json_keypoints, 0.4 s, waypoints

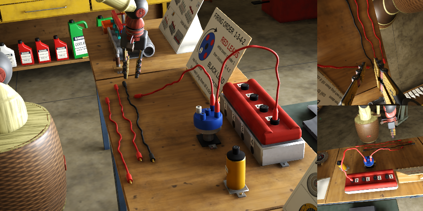R 502 247 181, -9 25 -96, -93 32 17, 27. Camera 213 -1482 951, 19 86 -47, 97 -25 -6
{"arm": {"points": [513.5, 217.2, 296.3, 524.0, 239.6, 176.6, 480.6, 254.7, 184.7]}}

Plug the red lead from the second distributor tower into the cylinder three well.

{"arm": {"points": [510.9, 297.2, 275.8, 528.0, 305.4, 155.0, 482.0, 297.3, 157.0]}}
